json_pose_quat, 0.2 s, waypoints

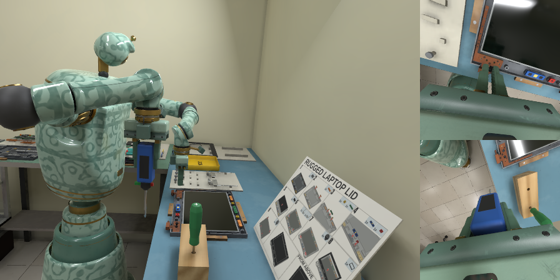R 363 -364 247, 0 0 -100, 100 1 0, 42. L 409 -8 65, 0 0 -100, 22 -98 0, 8. Base. Camera 565 -1101 488, -4 98 -21, 100 6 7
{"right": {"position": [0.363, -0.364, 0.247], "rotation": [0.003, 0.704, 0.710, 0.000], "gripper": 0.042}, "left": {"position": [0.409, -0.008, 0.065], "rotation": [0.002, -0.994, -0.109, -0.003], "gripper": 0.008}, "base": [0.000, 0.000, 0.000]}

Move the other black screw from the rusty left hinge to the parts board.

{"right": {"position": [0.363, -0.363, 0.248], "gripper": 0.032}, "left": {"position": [0.406, 0.035, 0.085], "rotation": [0.002, -0.983, -0.182, -0.002], "gripper": 0.007}}
